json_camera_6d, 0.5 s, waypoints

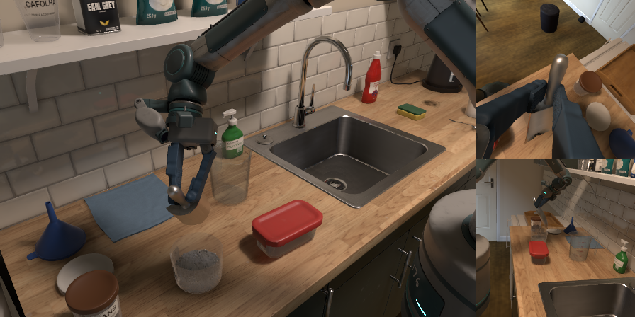R -109 73 675, -7 99 -16, -99 -4 16, 16. Camera 643, 0 -86 -51
{"arm": {"position": [-0.109, 0.073, 0.675], "rotation": [-0.151, -0.164, -0.975, -0.986, -0.042, 0.159], "gripper": 0.016}}

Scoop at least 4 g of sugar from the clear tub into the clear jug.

{"arm": {"position": [-0.084, 0.063, 0.652], "rotation": [0.007, -0.472, -0.881, -0.995, -0.089, 0.040], "gripper": 0.000}}
